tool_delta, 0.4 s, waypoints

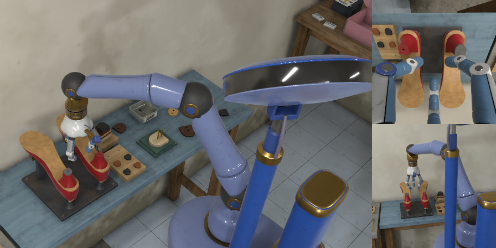R -194 1156 1098, 0 100 1, -96 1 -27, 43, tips 0 -30 146, 26 15 146, -26 15 146. Base. Camera 1373, 8 68 73, 99 -12 0

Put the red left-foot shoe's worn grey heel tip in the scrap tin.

R543535513499500500501t500500500i500500500m500500500 B500500500
